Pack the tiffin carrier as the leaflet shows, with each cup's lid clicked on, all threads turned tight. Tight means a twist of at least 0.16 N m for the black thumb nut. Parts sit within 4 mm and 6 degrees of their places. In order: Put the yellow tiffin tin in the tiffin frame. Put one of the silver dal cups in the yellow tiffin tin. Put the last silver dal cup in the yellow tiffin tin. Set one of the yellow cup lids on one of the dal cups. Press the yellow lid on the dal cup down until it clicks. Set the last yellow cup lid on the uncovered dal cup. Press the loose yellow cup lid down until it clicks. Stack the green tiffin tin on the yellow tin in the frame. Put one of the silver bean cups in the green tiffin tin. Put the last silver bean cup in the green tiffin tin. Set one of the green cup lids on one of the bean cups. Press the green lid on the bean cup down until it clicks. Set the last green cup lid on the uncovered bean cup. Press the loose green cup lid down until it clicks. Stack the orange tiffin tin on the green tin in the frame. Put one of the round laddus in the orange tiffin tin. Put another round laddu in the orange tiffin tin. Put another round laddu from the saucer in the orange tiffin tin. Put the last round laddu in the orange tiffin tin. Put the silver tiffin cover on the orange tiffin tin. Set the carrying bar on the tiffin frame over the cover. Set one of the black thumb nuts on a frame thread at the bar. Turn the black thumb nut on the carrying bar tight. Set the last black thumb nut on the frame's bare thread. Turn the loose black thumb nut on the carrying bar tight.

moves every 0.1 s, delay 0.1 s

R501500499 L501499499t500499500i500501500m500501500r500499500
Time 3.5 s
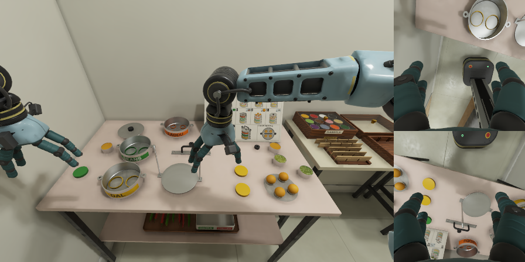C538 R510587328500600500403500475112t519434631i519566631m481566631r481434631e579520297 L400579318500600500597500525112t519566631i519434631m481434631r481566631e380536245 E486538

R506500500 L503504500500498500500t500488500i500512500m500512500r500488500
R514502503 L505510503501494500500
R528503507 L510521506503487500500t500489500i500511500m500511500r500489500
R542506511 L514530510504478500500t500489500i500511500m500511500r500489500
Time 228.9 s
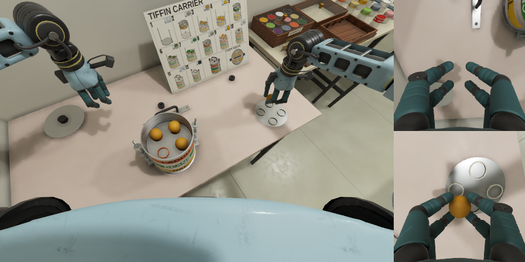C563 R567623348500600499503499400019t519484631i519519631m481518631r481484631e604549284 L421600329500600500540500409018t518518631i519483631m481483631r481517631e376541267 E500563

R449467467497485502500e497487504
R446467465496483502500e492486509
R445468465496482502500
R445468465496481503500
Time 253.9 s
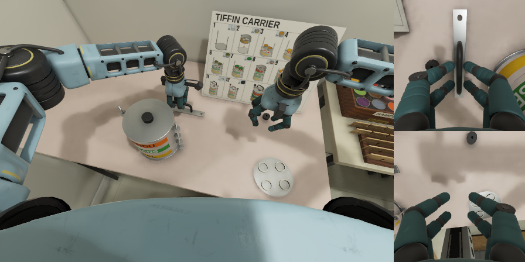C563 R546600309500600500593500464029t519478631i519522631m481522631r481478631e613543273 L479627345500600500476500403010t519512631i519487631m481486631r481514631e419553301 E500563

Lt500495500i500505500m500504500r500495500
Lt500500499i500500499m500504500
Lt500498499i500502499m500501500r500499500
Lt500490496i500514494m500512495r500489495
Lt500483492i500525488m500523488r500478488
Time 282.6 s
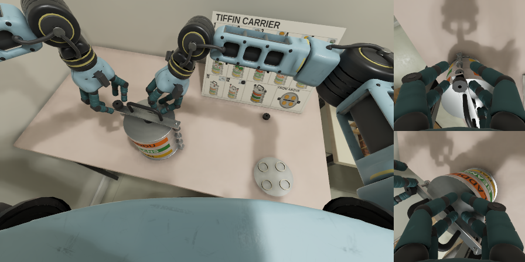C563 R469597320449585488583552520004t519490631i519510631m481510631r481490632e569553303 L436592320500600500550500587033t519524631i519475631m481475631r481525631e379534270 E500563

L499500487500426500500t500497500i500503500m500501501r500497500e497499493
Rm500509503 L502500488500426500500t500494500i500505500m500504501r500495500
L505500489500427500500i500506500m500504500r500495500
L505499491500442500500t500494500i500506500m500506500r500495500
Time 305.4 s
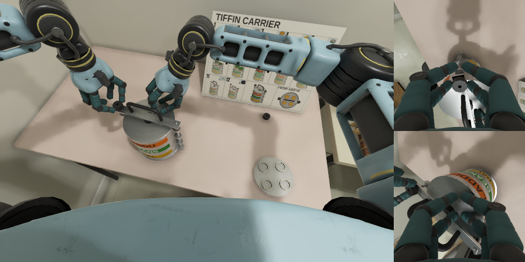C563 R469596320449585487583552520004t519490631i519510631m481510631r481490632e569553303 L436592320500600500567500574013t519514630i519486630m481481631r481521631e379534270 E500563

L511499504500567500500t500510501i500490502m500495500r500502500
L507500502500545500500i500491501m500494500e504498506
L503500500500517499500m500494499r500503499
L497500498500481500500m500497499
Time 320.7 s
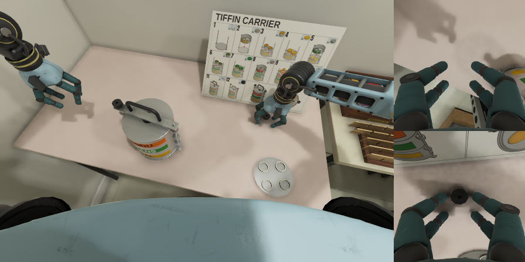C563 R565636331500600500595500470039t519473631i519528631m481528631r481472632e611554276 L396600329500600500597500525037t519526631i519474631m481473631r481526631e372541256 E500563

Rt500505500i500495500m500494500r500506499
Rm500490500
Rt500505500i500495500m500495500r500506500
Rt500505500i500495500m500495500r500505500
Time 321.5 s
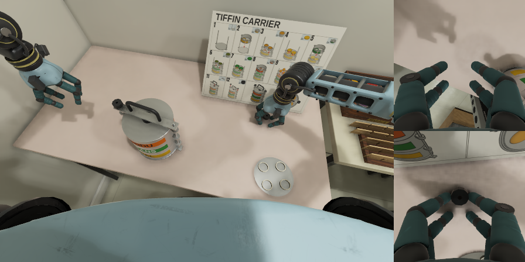C563 R565636331500600500595500470023t519481631i519520631m481516630r481484630e611554276 L396600329500600500597500525037t519526631i519474631m481473631r481526631e372541256 E500563

Rt500523489i500465481m500468482r500532482
R500499499t500520491i500468484m500482490r500518490
Rt500517494i500473488m500488494r500513494
Rt500514495i500476490m500491496r500509496
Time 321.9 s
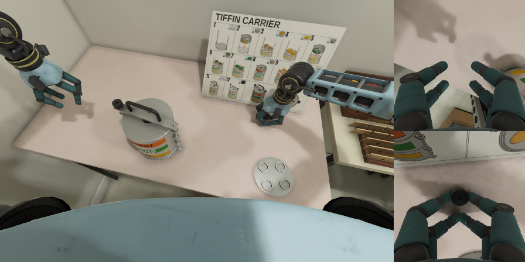C563 R565636331500600500595500470021t519483630i519519631m481505626r481495626e611554276 L396600329500600500597500525037t519526631i519474631m481473631r481526631e372541256 E500563

Rt500512496i500479492m500493497r500507497
Rt500510497i500482494m500496498r500504498
Rt500508498i500485495m500498499r500501499
R500495499t500507499i500488497m500501501r500499501
R500487499t500506499i500490497m500502501r500497501
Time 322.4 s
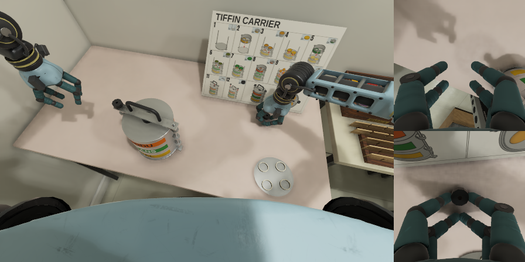C563 R565636331500600500595500470022t519482630i519520631m481506627r481493627e611554276 L396600329500600500597500525037t519526631i519474631m481473631r481526631e372541256 E500563

R497478498500498500500i500491497m500503501r500497501
R490473496500493500500t500504499i500493498m500504502r500496502
R478469493500484500500t500503499i500494498m500505502r500495502 L500499498
R465466489500473500500i500495499m500505502r500495502
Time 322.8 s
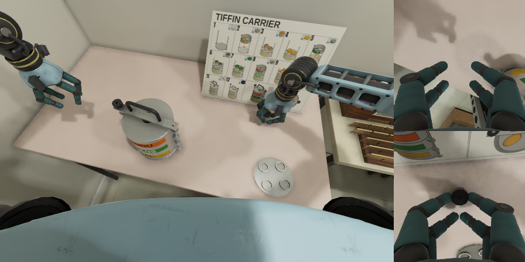C563 R563630330500600500597500474023t519481631i519520631m481510629r481490629e611552276 L396600329500600500597500525037t519526631i519474631m481473631r481526631e372541256 E500563

R456463487500464500500t500502499i500496499m500505501r500496501
R452463485500457500500i500497499r500497501e486488519
R453465485499454500500i500496499e482487522
R455468486499452500500t500505499i500491498m500496499r500503499
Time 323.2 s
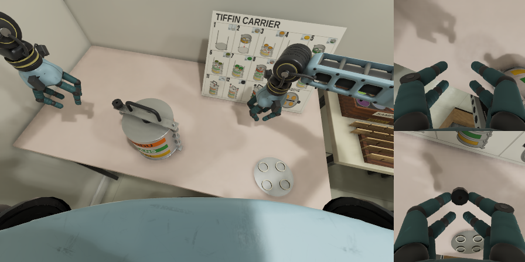C563 R549618327500600501599500514024t519481631i519521631m481515630r481485630e608548281 L396600329500600500597500525037t519526631i519474631m481473631r481526631e372541256 E500563

R457470486499452500500t500508498i500486496m500491497r500508497
R458471487500452501500t500510497i500483494m500488496r500511495
R459471487500452501500t500509497i500486495m500493497r500507497
R460472487500452500500t500506498i500490496m500501500r500499500
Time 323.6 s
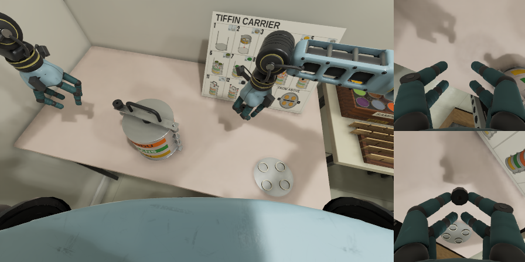C563 R535608323500600500577500563022t519481631i519519631m481507627r481493627e601545288 L396600329500600500597500525037t519526631i519474631m481473631r481526631e372541256 E500563

R460472487500452500500t500505499i500492498m500505502r500496502
R460473487499452500500t500504499i500494498m500506502r500495502
R459472487499452501500t500503499i500495498m500506502r500495502e470487519
R458472487499452501500t500502500i500496499r500495502e468484518
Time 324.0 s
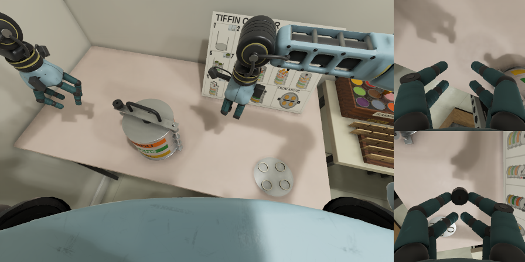C563 R521599319501600500533500594023t519481631i519520631m481511629r481489629e592542294 L396600329500600500597500525037t519526631i519474631m481473631r481526631e372541256 E500563

R457471486500452501500m500503501e463486518
R454469486500452500500t500504499i500494498m500499500r500499500e461486517
R452468485500454500500r500501499
R450469484500456500500t500503499i500495499m500501500r500500499
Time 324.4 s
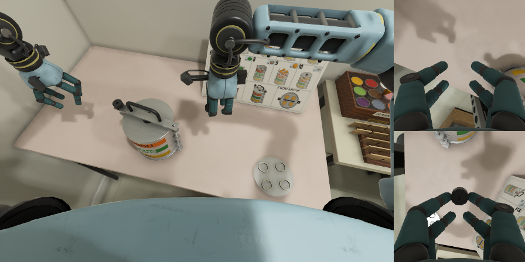C563 R507590315501600500480500598023t519481631i519520631m481513630r481486630e579537300 L396600329500600500597500525037t519526631i519474631m481473631r481526631e372541256 E500563

R453472484500462501500r500499500
R459478486500471501500
R471489490500481501500t500504499i500493498m500498500r500501500
R483502494500490501500t500505498i500491497m500496499r500503499
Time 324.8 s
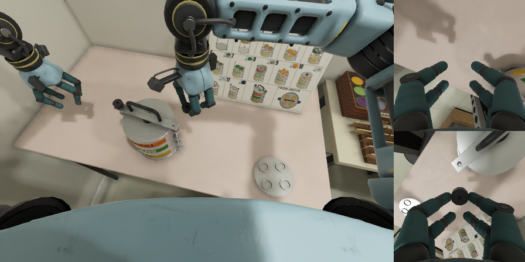C563 R492581310501600500442500582023t519481631i519520631m481514630r481486630e566533303 L397600329500600500597500525037t519526631i519474631m481473631r481526631e372541256 E500563

R493509497500495501500t500506498r500504499
hold
Rt500505499i500492498r500501500
R501501498m500501500 L501499499
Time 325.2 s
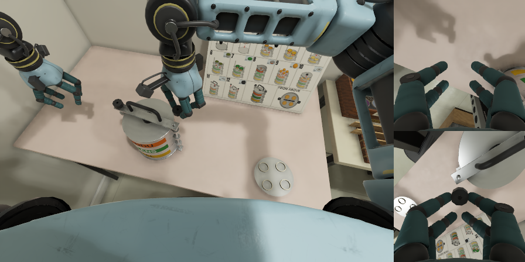C563 R488583309500600500437500578023t519481631i519520631m481511629r481489629e564534303 L397600329500600500597500525037t519526631i519474631m481473631r481526631e372541256 E500563

Rt500504499i500494498r500498500
Rt500503499i500495499m500503501r500497501
R501500499m500503501r500497501
Rt500502499i500496499r500497501
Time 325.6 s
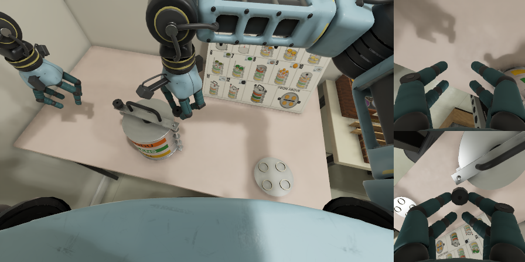C563 R488583309500600500437500578023t519481631i519520631m481512629r481487629e565535303 L397600329500600500597500525037t519526631i519474631m481473631r481526631e372541256 E500563

Rt500503499i500494498m500501500r500499500
R502500499t500504499i500493498m500499500r500501500
Rt500507498i500489496m500495498r500506498
Rt500508498i500487496m500492498r500508498
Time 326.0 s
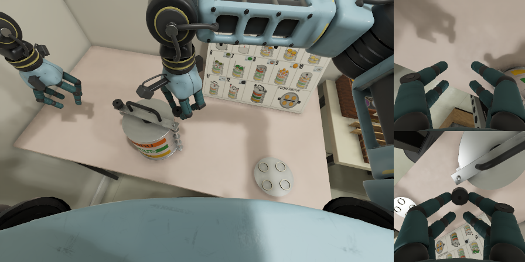C563 R488583309500600500437500578023t519481631i519520631m481513630r481486630e565535303 L397600329500600500597500525037t519526631i519474631m481473631r481526631e372541256 E500563

Rm500494498r500506498
Rt500506498i500490497m500498499r500501499
Rt500505499i500492498m500503501r500497501
R500500499t500503499i500494499m500505502r500495502
R497505496i500495499m500506502r500494502
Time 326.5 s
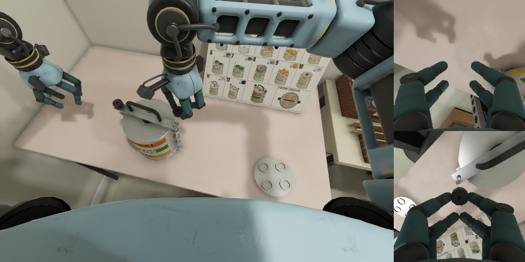C563 R489583309500600500437500578023t519481631i519520631m481509628r481491628e565535303 L397600329500600500597500525037t519526631i519474631m481473631r481526631e372541256 E500563

R494511493t500502500i500495499
R491516490i500496499m500504501r500496501
R490518489
R493517492i500497499
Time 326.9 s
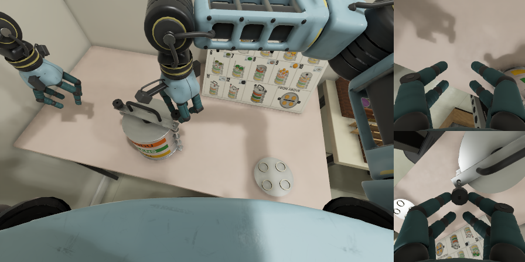C563 R487586308500600500437500578024t519481632i519520631m481514630r481486630e563536304 L397600329500600500597500525037t519526631i519474631m481473631r481526631e372541256 E500563

R497515495500500500500
Rm500501500
R501505498500504500500t500502499
R502501495500523500500r500499500
